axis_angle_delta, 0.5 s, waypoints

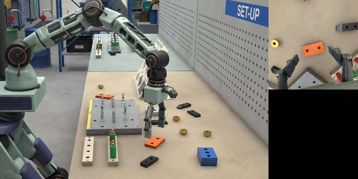R 583 -216 60, -1 1 -100, -52 -85 0, 110. Base. Camera 417 -1542 630, 6 95 -29, 100 -6 1

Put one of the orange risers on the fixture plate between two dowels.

position: 0.2 0.0 -3.9; rotation: -0.43 -0.30 -0.85 1.1
